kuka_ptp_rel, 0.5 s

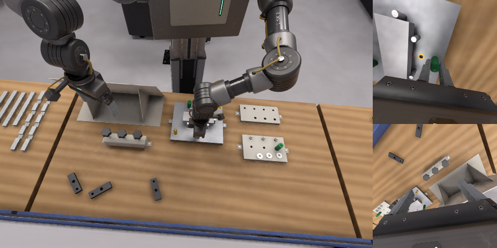R joints 134 49 -133 125 -69 18 -167, 430 -360 333, 0 0 -100, -56 -83 0, 110. L joints 82 -6 -115 87 -65 -7 82, 436 -19 61, 0 0 -100, 98 -18 0, 21. Torso joints 880. Base. Camera 811 -139 857, -47 8 -88, 11 99 3

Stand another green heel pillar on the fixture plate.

L: PTP_REL {A1 0.09, A2 0.05, A3 0.07, A4 0.16, A5 -0.10, A6 0.06, A7 0.05}
L: GRIP(34.1)
